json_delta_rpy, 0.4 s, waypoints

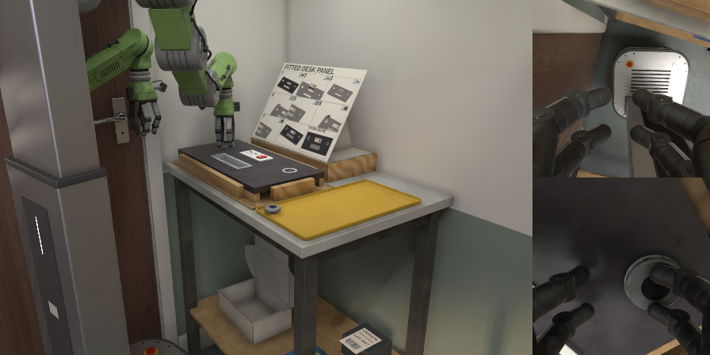R 514 113 79, 1 1 -100, 76 65 1, 49, tips 19 -33 146, 18 32 146, -18 31 146, -18 -33 146. L 241 178 155, 0 0 -100, 0 -100 0, 16, tips 18 16 146, 18 -16 147, -18 -16 147, -18 16 147. Base. Camera -514 -1011 448, 70 64 -32, 67 -74 -1

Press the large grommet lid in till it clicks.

{"right": {"position": {"x": -1.0, "y": -0.7, "z": -11.1}, "rotation": {"roll": -0.1, "pitch": 0.4, "yaw": 0.0}, "grip": 0.40, "thumb": {"thumb_x": -0.7, "thumb_y": -0.2, "thumb_z": 0.0}, "index": {"index_x": 0.0, "index_y": 2.2, "index_z": 0.7}, "middle": {"middle_x": 0.0, "middle_y": 2.1, "middle_z": 0.6}, "ring": {"ring_x": 0.0, "ring_y": -0.2, "ring_z": 0.0}}, "left": {"position": {"x": 0.4, "y": 0.4, "z": -0.3}, "index": {"index_x": 0.0, "index_y": 0.5, "index_z": 0.2}, "middle": {"middle_x": 0.0, "middle_y": 0.5, "middle_z": 0.2}, "ring": {"ring_x": 0.0, "ring_y": -0.5, "ring_z": 0.2}}, "base": {"forward": 0.7, "left": 0.2, "turn_left": 0.0}}
